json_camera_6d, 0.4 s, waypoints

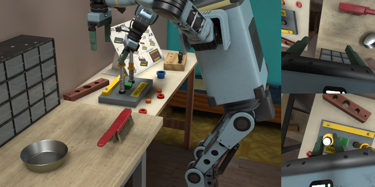R -97 -164 1813, -48 83 29, -15 -40 90, 28. L -151 -194 1397, 0 92 40, -35 38 -86, 110. Base. Camera 786, 0 -92 -40
{"right": {"position": [-0.097, -0.164, 1.813], "rotation": [-0.864, -0.389, -0.319, -0.151, -0.404, 0.902], "gripper": 0.028}, "left": {"position": [-0.151, -0.194, 1.397], "rotation": [0.938, 0.141, -0.317, -0.347, 0.376, -0.859], "gripper": 0.110}, "base": [0.000, 0.000, 0.000]}

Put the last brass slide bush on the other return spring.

{"right": {"position": [-0.097, -0.129, 1.829], "rotation": [-0.792, -0.498, -0.352, -0.150, -0.401, 0.904], "gripper": 0.026}, "left": {"position": [-0.152, -0.193, 1.397], "rotation": [0.938, 0.139, -0.318, -0.347, 0.375, -0.859], "gripper": 0.110}, "base": [0.000, 0.000, 0.000]}
